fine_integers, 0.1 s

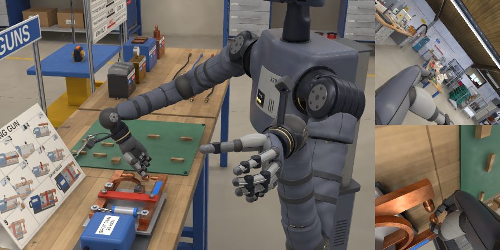R 404 -289 42, -33 81 -49, -33 -58 -74, 6, tips 16 33 124, 16 62 125, 7 45 63, -10 43 56, -22 42 51. L 462 489 501, 100 7 4, 8 -99 -11, 96, tips 15 12 123, 21 -106 124, 4 -106 125, -13 -107 122, -28 -104 102. Base. Camera 737 1124 872, -30 -86 -41, -95 33 -1
40380,-28870,4199,-21250,1720,5669,618,1582,3261,12409,1599,6232,12533,654,4526,6274,-1023,4288,5570,-2203,4224,5088,46186,48867,50090,-20947,345,-21615,9600,1503,1196,12310,2111,-10565,12424,397,-10618,12530,-1256,-10691,12154,-2816,-10437,10222,0,0,0

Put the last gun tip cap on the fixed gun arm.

40079,-28788,4296,-21185,1746,5748,0,1668,4116,12183,1726,5280,12249,653,4539,6284,-1036,4314,5538,-2164,4222,5088,46180,48876,50084,-20946,345,-21617,9600,1501,1195,12310,2112,-10563,12425,397,-10616,12531,-1257,-10692,12153,-2816,-10436,10223,-4,-8,-4
